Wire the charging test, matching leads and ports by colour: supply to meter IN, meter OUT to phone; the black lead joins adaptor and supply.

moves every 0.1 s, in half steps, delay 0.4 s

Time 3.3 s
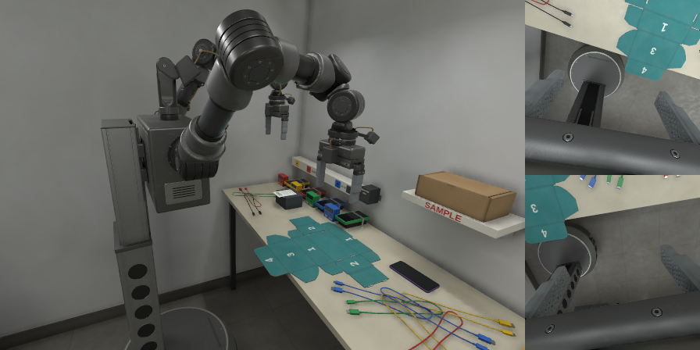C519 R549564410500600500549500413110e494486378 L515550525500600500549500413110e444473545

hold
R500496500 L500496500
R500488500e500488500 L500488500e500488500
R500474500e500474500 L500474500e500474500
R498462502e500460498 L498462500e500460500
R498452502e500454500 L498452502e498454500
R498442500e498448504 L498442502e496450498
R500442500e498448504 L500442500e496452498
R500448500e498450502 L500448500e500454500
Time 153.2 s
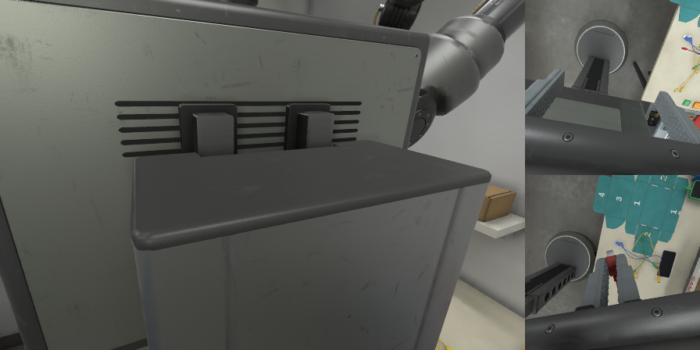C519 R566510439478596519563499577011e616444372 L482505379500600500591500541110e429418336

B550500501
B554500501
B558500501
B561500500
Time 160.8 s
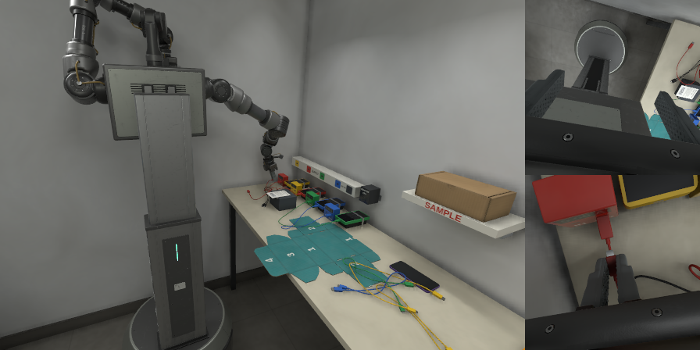C519 R523649670528595513542500409011e522551610 L383505590500600500590500543110e331418546

hold
hold
hold
R499502510
R498506522
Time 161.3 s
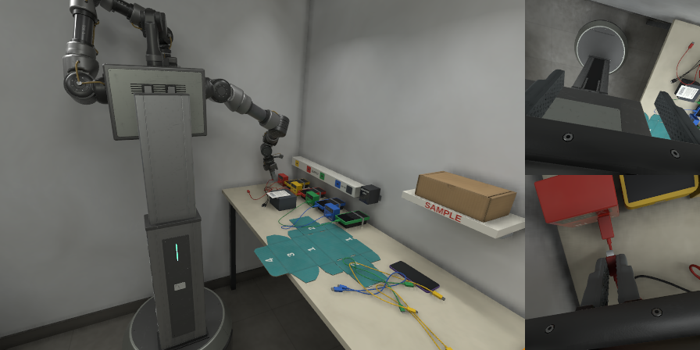C519 R523649670528595513542500409011e522551610 L383505590500600500590500543110e331418546

R500512538
R505516547
R513520546
R524520537
R529514525
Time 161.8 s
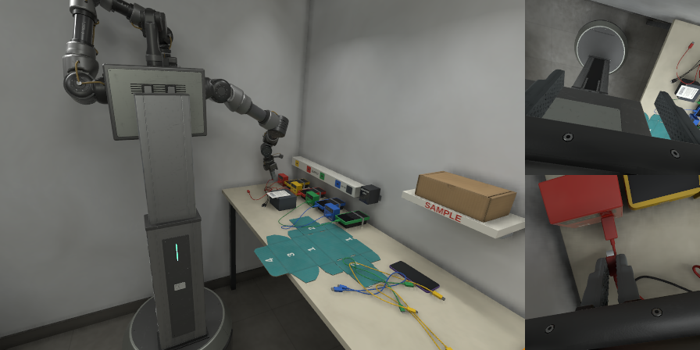C519 R522649672527595513542500409011e521552612 L383505590500600500590500543110e331418546

R528508517
R525502513500498498500
R523500511500500496500
R523500509
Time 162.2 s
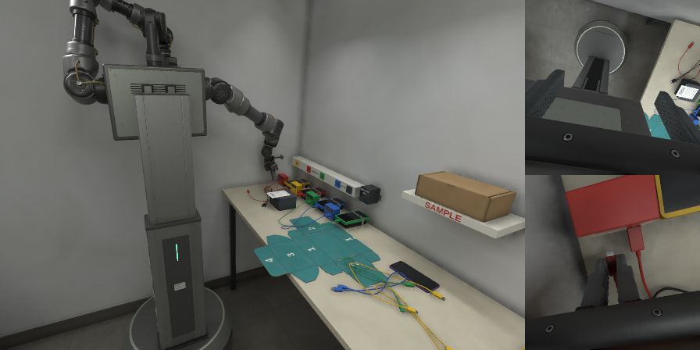C519 R525653681527595513542500409011e514556617 L383505590500600500590500543110e331418546

R525500511
hold
hold
R521500510505500494500
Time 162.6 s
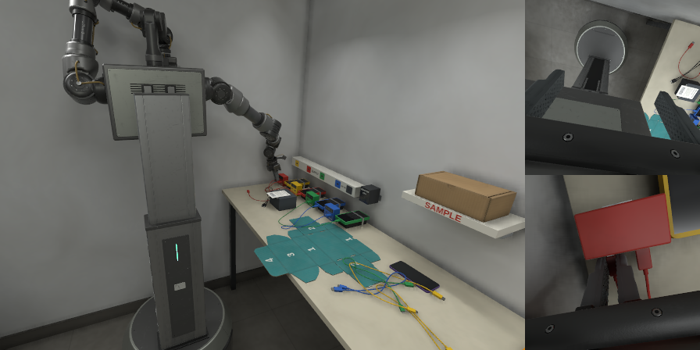C519 R528654683527595513543500410011e512557620 L383505590500600500590500543110e330418546

hold
hold
R517500508
R515500508
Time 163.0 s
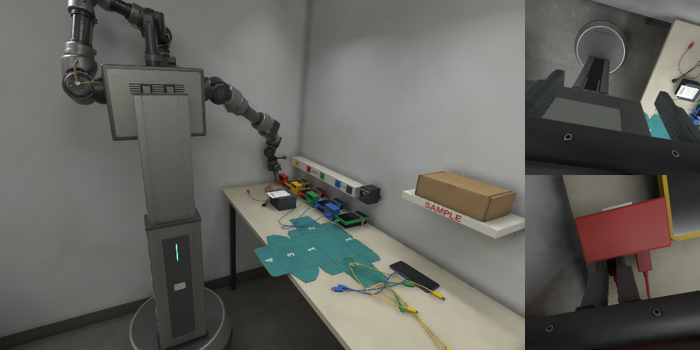C519 R529654683527595512542499409011e511557621 L383505589500600500590500543110e330418546

R513500508
R509500505502500498500
R504500502
R500500500500500500500
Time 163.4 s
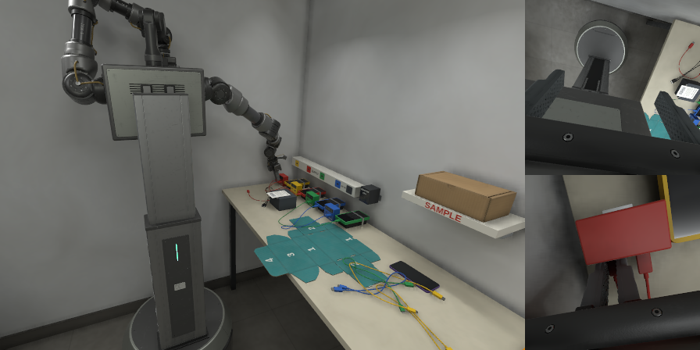C519 R530654683527595513543500410011e511557621 L383505590500600500590500543110e331418546

R498500498
hold
hold
R498500498500500502510
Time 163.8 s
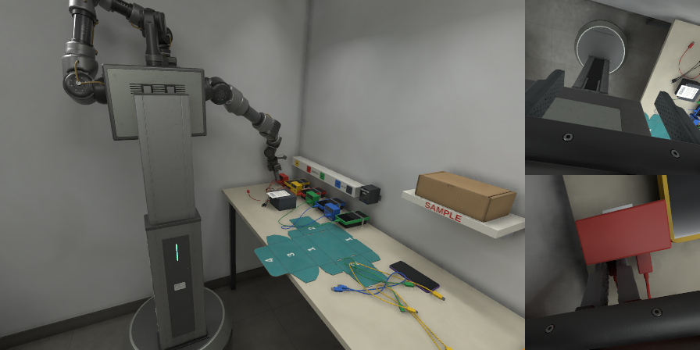C519 R530654683527595513542500409011e512557620 L383505590500600500590500543110e331418546

R498500498500500502509
hold
hold
R498496500
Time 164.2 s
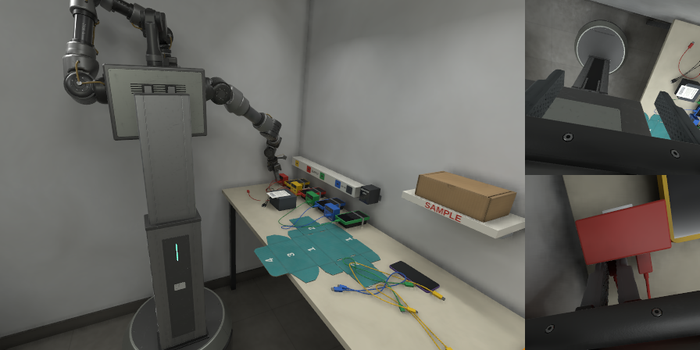C519 R530654683528595513542500409011e512557620 L383505590500600500590500543110e331418546

R490482497
R483468492500498500500
R470458483500486500500
R461456472500470500500
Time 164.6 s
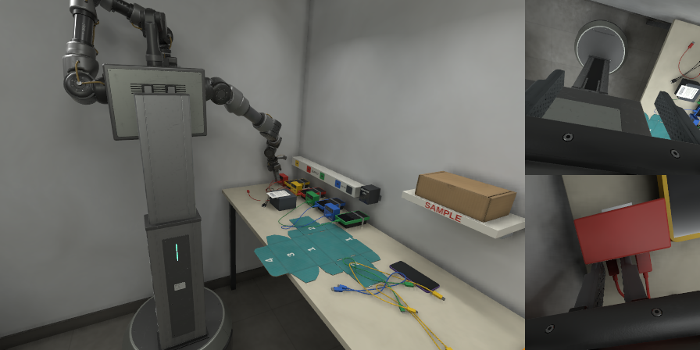C519 R529654683527595513543500409020e512557620 L383505590500600500590500543110e331418546

R466466464500446500500
R480480462500424500500e561432462
R490492463498410500500
R494494463498404500500
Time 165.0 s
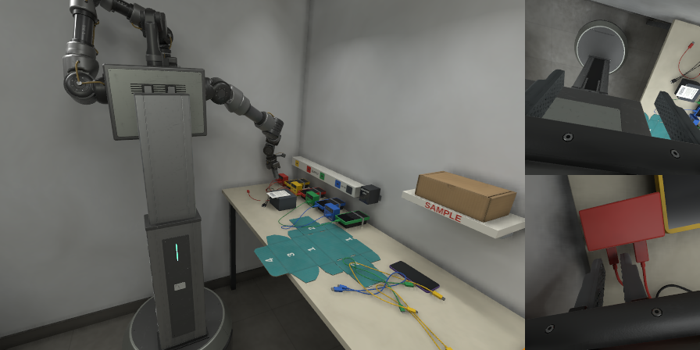C519 R526649682526595514545500411020e516554617 L383505590500600500590500543110e331418546

R494494463500402502500
R496492461500402502500
R496492459500402500500
R494494459500404500500
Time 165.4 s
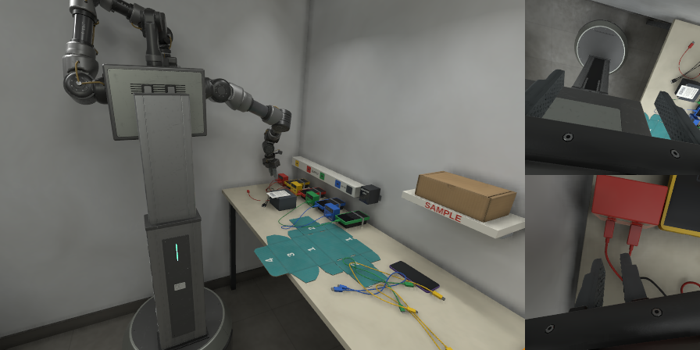C519 R522644676520595523575500434020e527542610 L383505590500600500590500543110e331418546

R495494457500402502500
R497494455500402502500
R497494455500402500500
R497494453500404500500
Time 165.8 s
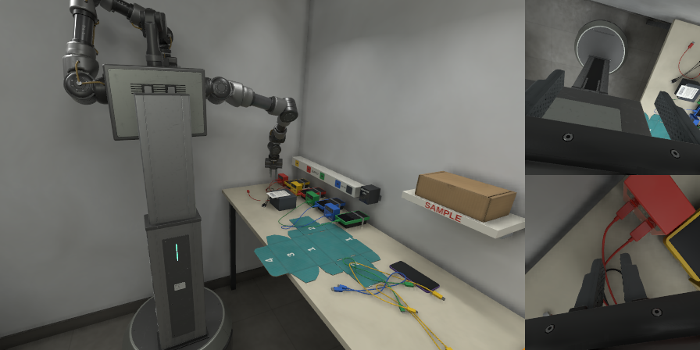C519 R521643667500595530600500501020e533528608 L383505590500600500590500543110e330418546

R497494453500404500500
R499494452500404500500
R501494454500402500500
R501494452500402500500
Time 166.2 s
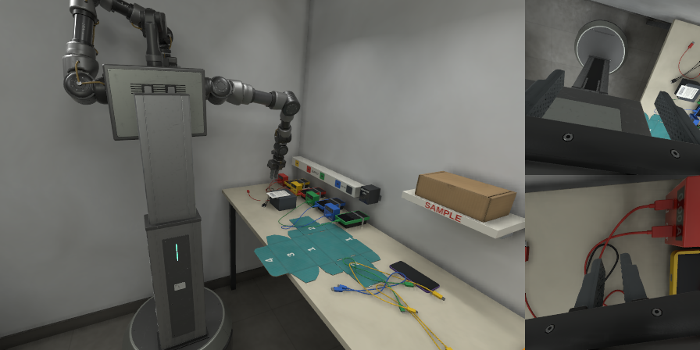C519 R520642659481595523578500563020e534521609 L383505590500600500590500543110e330418546

R503494452500402500500
R504494450500404500500
R505492452500404500500
R505492452498402500500
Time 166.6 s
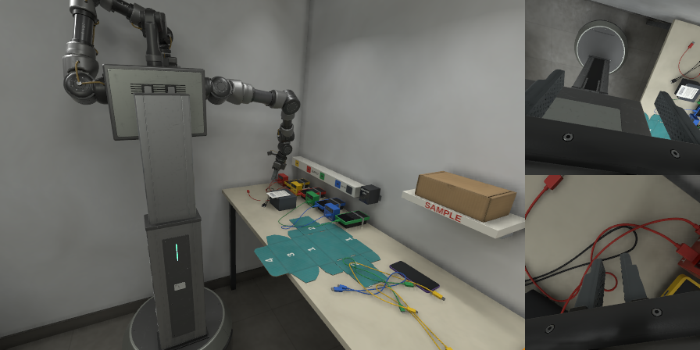C519 R520641651472595509532500595020e534520610 L383505590500600500590500543110e330418546

R505492452498402500500
R507494453498402500500
R509494455500402500500
R509494455500402500500
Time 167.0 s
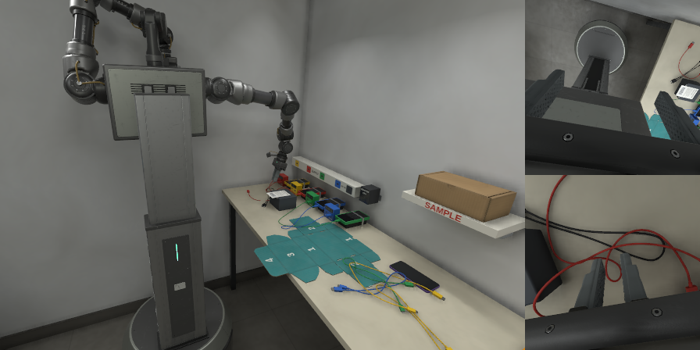C519 R521640640472595488460500592020e533521611 L383505590500600500590500543110e330418546

R509494457498404500500
R511494457498402500500
R510494461498404500500
R510494461500404500500
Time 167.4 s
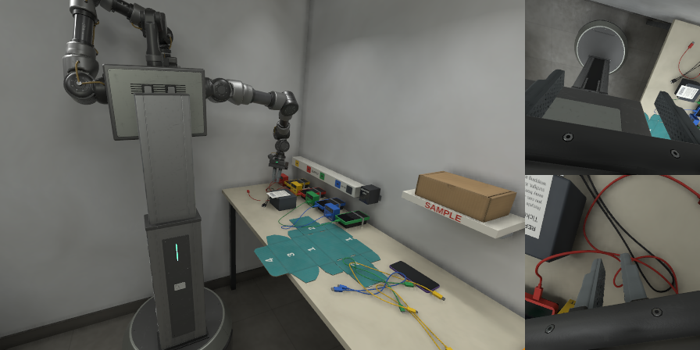C519 R522638631486595473412500547020e532522612 L383505590500600500590500543110e331418546

R510496461500404500500
R510498461500404500500
R508498465500406500500
R506500466498412500500
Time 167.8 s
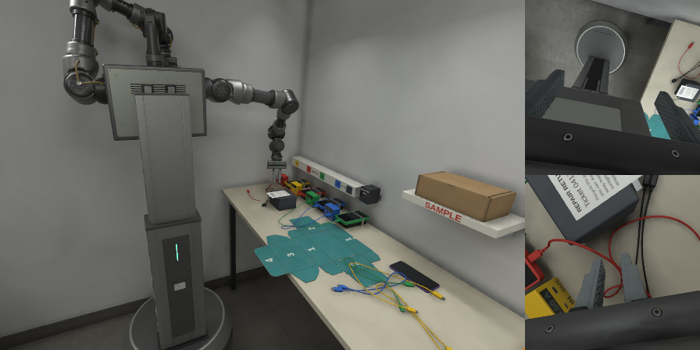C519 R524637624503595469400500491020e533520612 L383505590500600500590500543110e331418546

R505498476498430500500
R502500484500452500500
R501500490500476500500
R500500496
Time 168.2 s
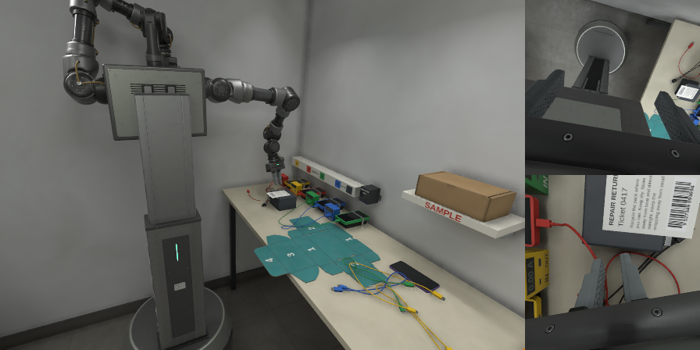C519 R527637615523595479432500427020e533516612 L383505590500600500590500543110e331418546

hold
hold
hold
B497500500
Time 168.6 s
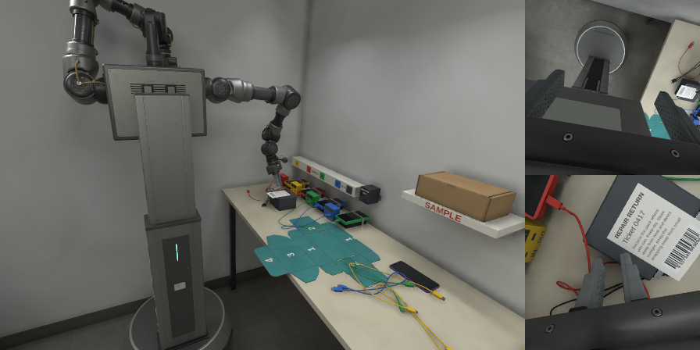C519 R527637612529595488463500407020e534514612 L383505590500600500590500543110e331418546

B492500500
B486500500
B481500500
B475500500
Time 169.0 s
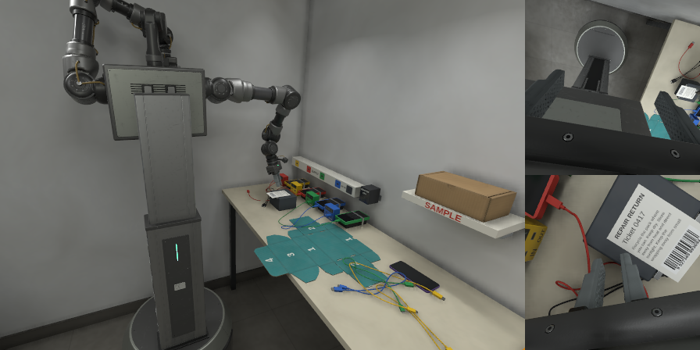C519 R527637612529595488463500407020e534514612 L383505590500600500590500543110e330418546

B470500500
B464500500
B459500500
B454500499
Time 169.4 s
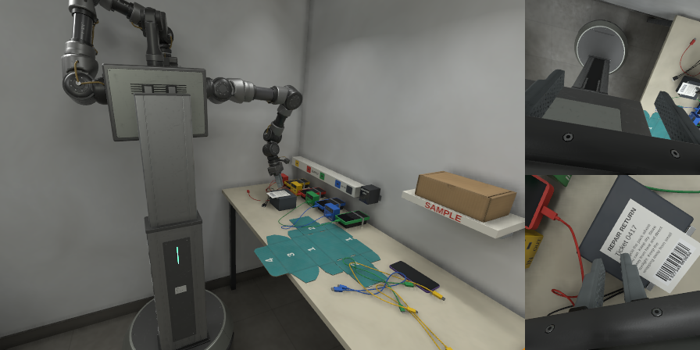C519 R530637606529595488463500407020e536514607 L386505585500600500590500543110e333418541

B450500499
B446500500
B442500500
B439500500
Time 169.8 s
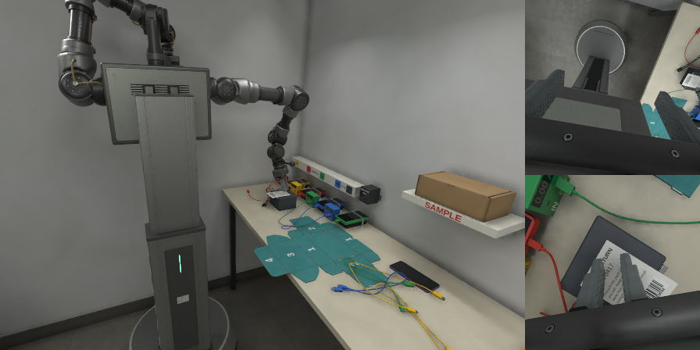C519 R537637592529595488463500407020e542514594 L393505571500600500590500543110e339418528

B434500500
B433500500
B429500499
B428500499
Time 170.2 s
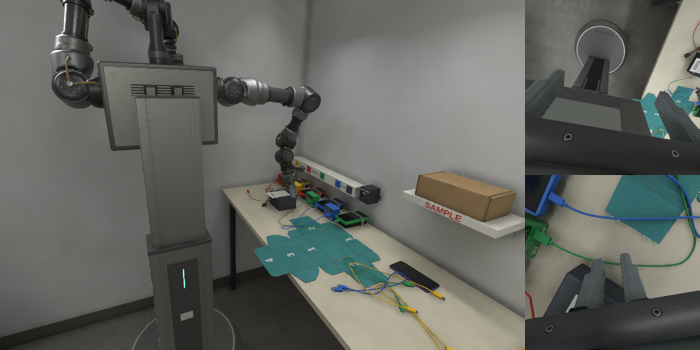C519 R547637570529595488463500407020e552514574 L403505549500600500590500543110e348418508

B426500500
B424500500
B424500500
B424500500
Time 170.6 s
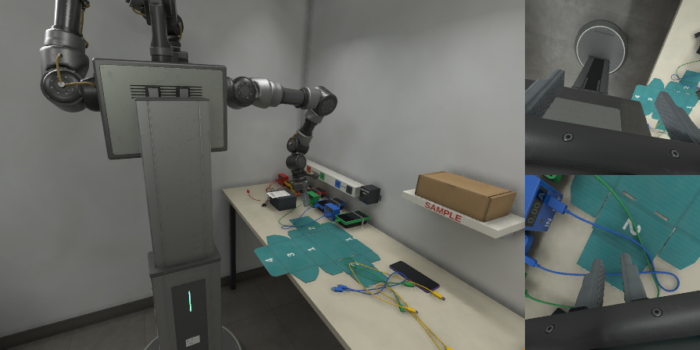C519 R559637544529595488463500407020e564514548 L415505523500600500590500543110e361418482

B424500500
B425500500
B425500499
B426500499
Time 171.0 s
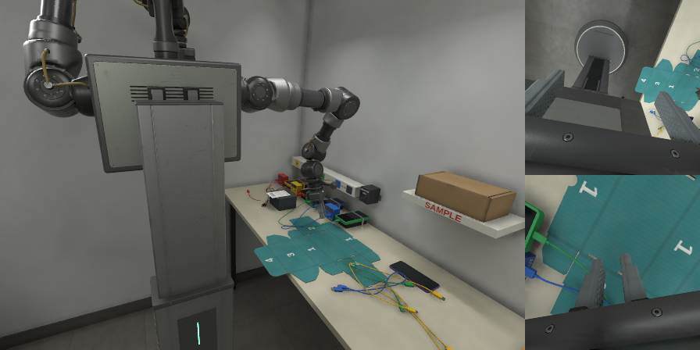C519 R573637515529595488463500407020e578514518 L429505493500600500591500543110e374418453

B428500500
B431500500
B433500500
B436500500
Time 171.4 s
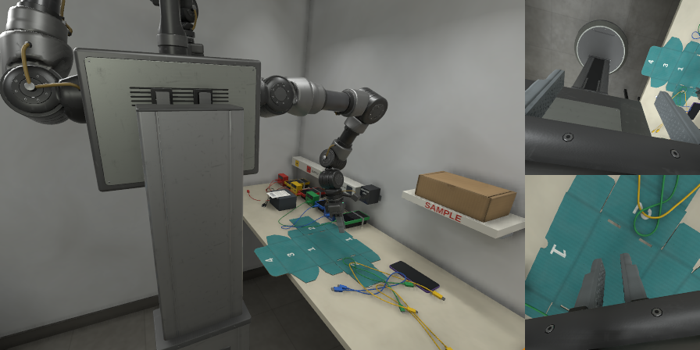C519 R587637486529595488462500407020e591514489 L443505465500600500591500542110e388418424

B439500500
B443500499
B447500499
B451500500
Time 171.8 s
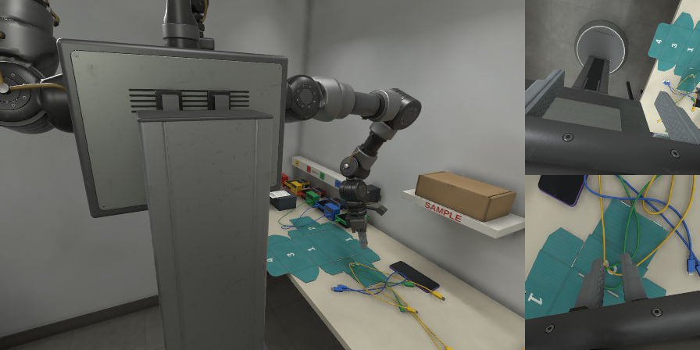C519 R599637459529595488462500407020e604514462 L455505438500600500591500542110e401418397

B456500500
B461500500
B466500500
B472500500
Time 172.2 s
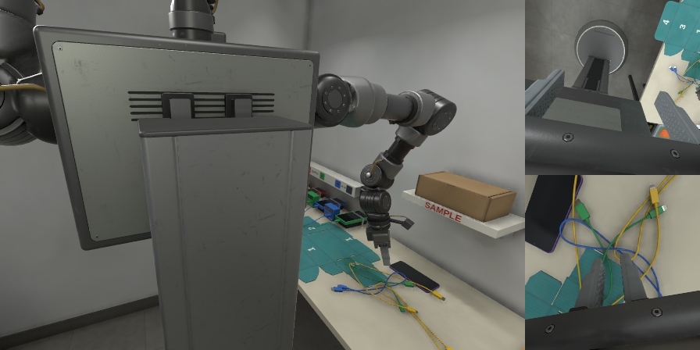C519 R609637437529595488462500407020e614514440 L465505416500600500591500542110e411418375

B477500500
B483500500
B488500500
hold
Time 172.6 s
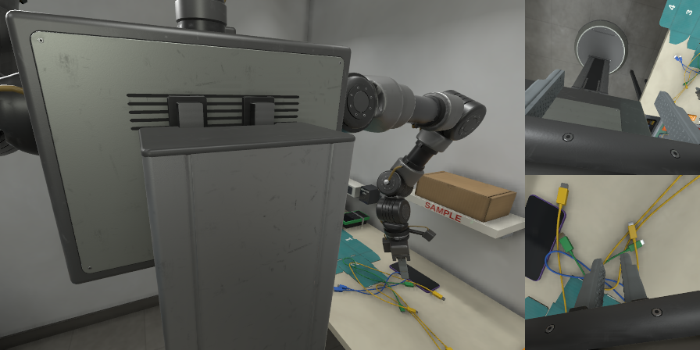C519 R616637423529595488462500407020e622514425 L472505402500600500591500542110e418418360

hold
hold
hold
hold
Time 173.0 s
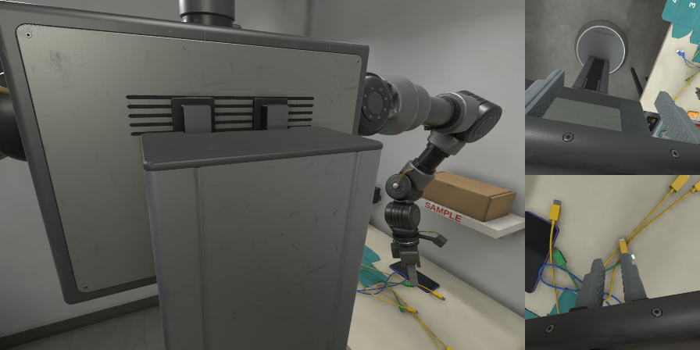C519 R619637417529595488462500407020e625514417 L475505396500600500591500542110e422418353

hold
hold
hold
hold
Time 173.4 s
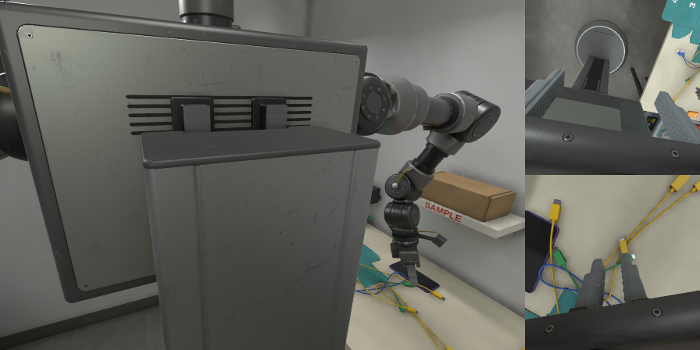C519 R619637417529595488462500407020e625514417 L475505397500600500591500542110e422418352

R500502500
R500508496
R503520492
R504536486
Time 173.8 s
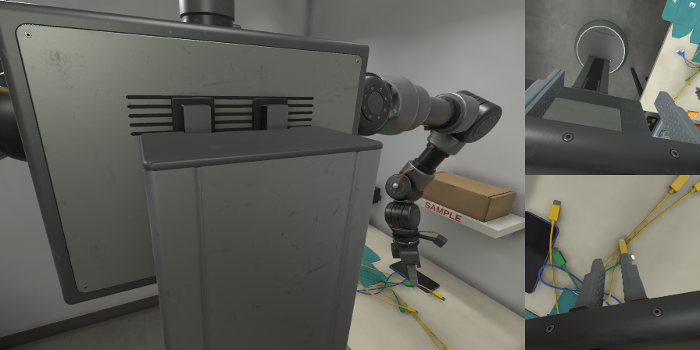C519 R619637417529595488462500407020e625514417 L475505396500600500591500542110e422418352

R504548484
R504544486
R503532490
hold
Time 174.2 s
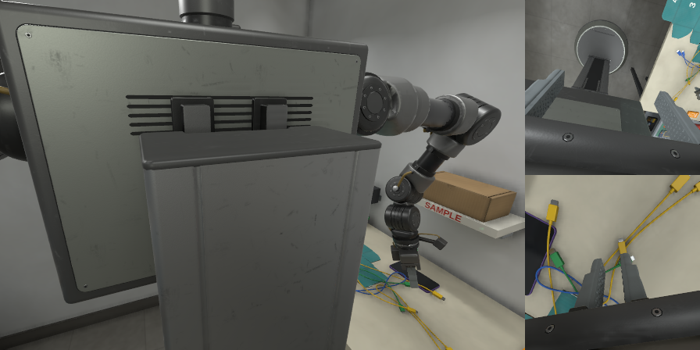C519 R619639416529595488462500407020e625515417 L475505396500600500591500542110e422418352

R500504498
hold
hold
hold
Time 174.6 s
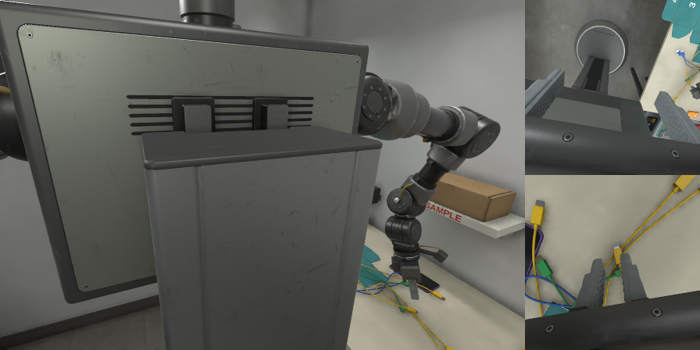C519 R620647414529595488462500407020e625523415 L475505396500600500591500542110e422418352

R498512498500498500497
R496524496
R495540493500496500500
R494548495
R496546496500496500500
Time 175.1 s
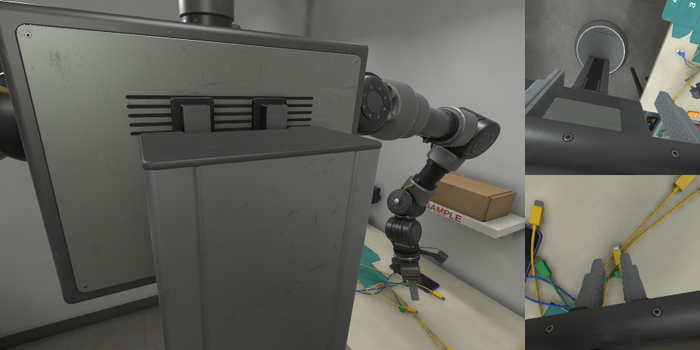C519 R620647414529595488462500407020e625523414 L475505396500600500591500542110e422418352

R498536498
R500524500
R498516500
hold
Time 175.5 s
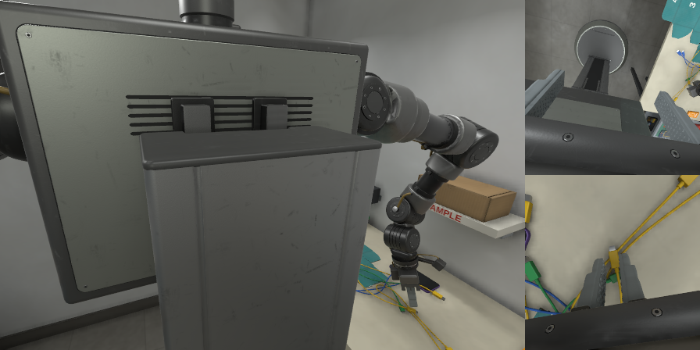C519 R619654413529595489464500407017e624530413 L475505396500600500591500542110e422418352

hold
hold
R500498500500500500483
hold
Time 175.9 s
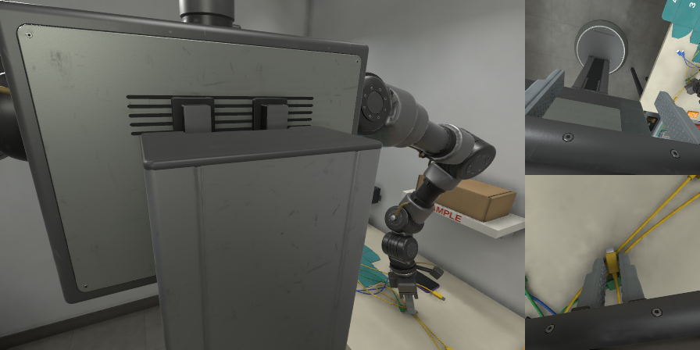C519 R619660413529595489465500406017e623536411 L475505396500600500591500542110e422418352

R500500500
hold
R500496500
R502490500
R510486499
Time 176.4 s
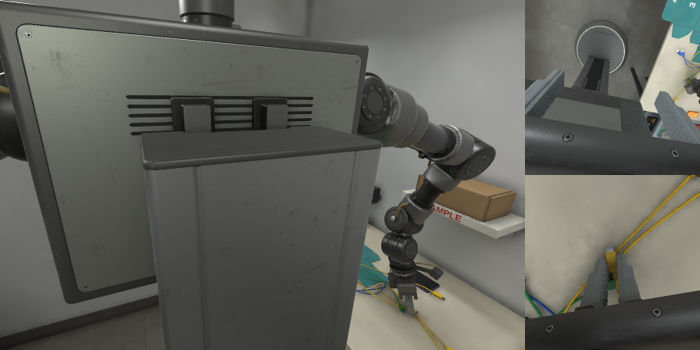C519 R619660413529595489465500406012e623536411 L475505396500600500591500542110e422418352

R523486496
R535488496
R543494497
R539504496
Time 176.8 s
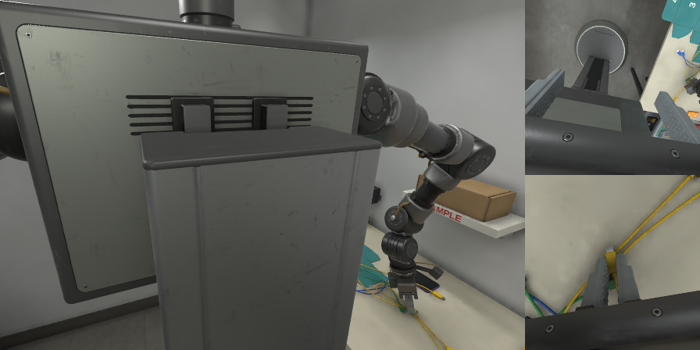C519 R619659413529595489465500406011e623535411 L475505396500600500591500542110e422418352

R527514497
R514518500
R504516500
R500510500502500500510
